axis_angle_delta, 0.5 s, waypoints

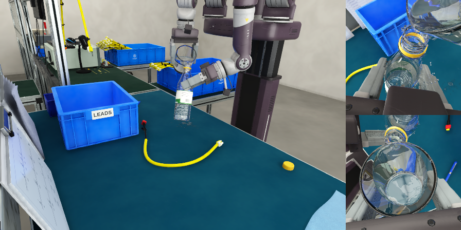R 446 58 251, -2 -5 -100, 94 -34 0, 79. L 490 141 172, 75 -48 -46, -65 -65 -38, 57. Camera 1021 817 425, -53 -75 -40, -83 56 3

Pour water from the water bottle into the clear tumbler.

right position: 0.0 0.0 0.1; rotation: -0.80 0.59 -0.02 0.6; gripper: 6.9
left position: 0.0 -0.1 0.0; rotation: 0.10 0.99 0.02 0.3; gripper: 4.5
